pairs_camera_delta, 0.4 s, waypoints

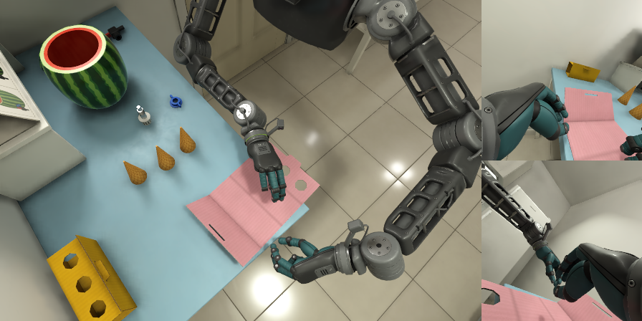R 89 86 701, 17 96 23, 14 21 -97, 15, tips 15 31 124, 24 61 125, 6 61 125, -10 40 66. L 94 205 667, -57 -23 79, 68 -67 30, 9, tips 15 -36 123, 23 -59 124, 6 -61 124, -10 -40 65. Base. Camera 745, 1 -40 -92

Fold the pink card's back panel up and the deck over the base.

R: position x=+3 y=-5 z=+1 rotation rx=+0.0 ry=+0.0 rz=-0.1 grip=-1 thumb thumb_x=+0 thumb_y=+1 thumb_z=+0 index index_x=+0 index_y=+0 index_z=+0 middle middle_x=+0 middle_y=+0 middle_z=+0 ring ring_x=+0 ring_y=+0 ring_z=+0 | L: position x=-1 y=+1 z=-1 rotation rx=-0.1 ry=+0.0 rz=+0.2 grip=+4 thumb thumb_x=-1 thumb_y=+3 thumb_z=+1 index index_x=+0 index_y=-2 index_z=+1 middle middle_x=+0 middle_y=+0 middle_z=+1 ring ring_x=+0 ring_y=+0 ring_z=+1 | base forward=+0 left=+0 turn_left=+0.0
